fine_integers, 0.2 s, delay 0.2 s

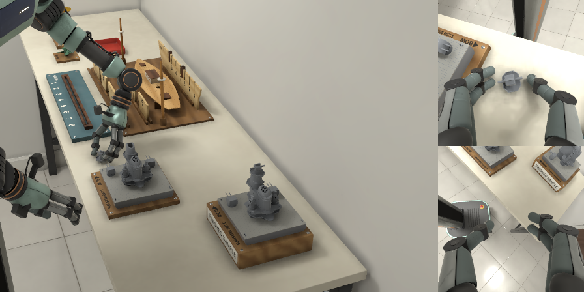R 299 -202 220, 25 55 -79, 97 -11 23, 57, tips 0 -38 145, 12 37 147, -12 37 147. L 147 333 25, -20 -59 -78, -84 52 -17, 53, tips 0 36 146, 12 -34 146, -12 -35 146. Base. Camera 880 -1172 1041, -21 83 -52, 97 25 1
29923,-20153,21955,-19942,-19208,-8704,5736,0,-3786,14529,1152,3656,14661,-1151,3663,14673,14722,33324,2486,11878,-22985,6178,5317,0,3561,14555,1151,-3438,14623,-1152,-3496,14636,0,0,0

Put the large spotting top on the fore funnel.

29914,-20127,21957,-19936,-19200,-8703,5745,0,-3762,14514,1151,3691,14664,-1151,3698,14677,14741,33314,2255,11892,-23003,6152,4622,0,2874,14543,1152,-3304,14678,-1151,-2754,14695,-1,-12,-5
